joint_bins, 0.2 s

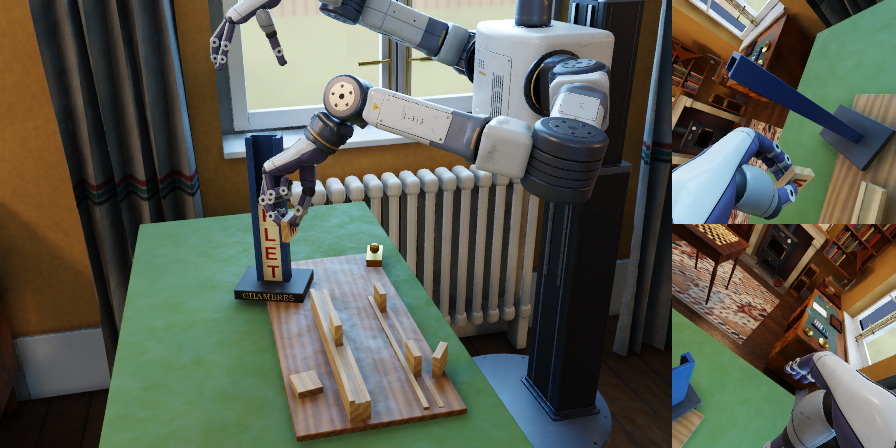R joints 114 11 -81 71 -104 91 -121, 625 6 409, 0 0 -100, 100 0 0, 96, tips 15 -12 123, 21 106 124, 4 106 125, -13 107 122, -28 104 102. L joints 82 59 -74 104 68 -67 8, 606 275 195, 14 23 -96, -83 55 1, 7, tips 15 -36 124, 23 -59 125, 6 -57 125, -10 -40 59, -21 -40 53. Torso joints 622. Camera 730 1266 607, -18 -90 -39, -98 21 -3

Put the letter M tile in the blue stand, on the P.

128 128 128 128 128 128 128 255 128 128 128 128 128 128 128 128 128 128 128 128 128 128 128 137 119 138 100 169 124 61 0 128 128 128 128 128 128 128 128 128 128 128 128 128 128 128 128
